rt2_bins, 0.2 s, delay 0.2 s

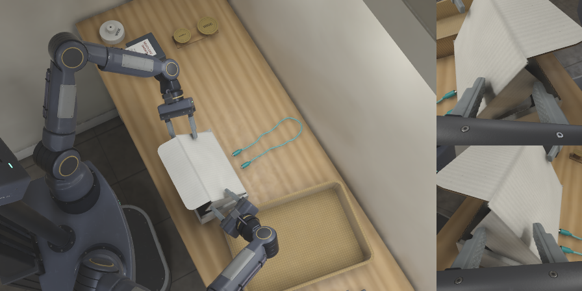R 486 -107 159, -23 81 -54, 86 43 28, 60. L 457 139 153, -7 -84 -54, -92 25 -29, 61. Base. Camera 305 -428 1571, 16 33 -93, 92 -38 2

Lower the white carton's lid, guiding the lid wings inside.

0 138 143 139 116 139 119 210 128 128 128 128 128 128 116 128 128 128
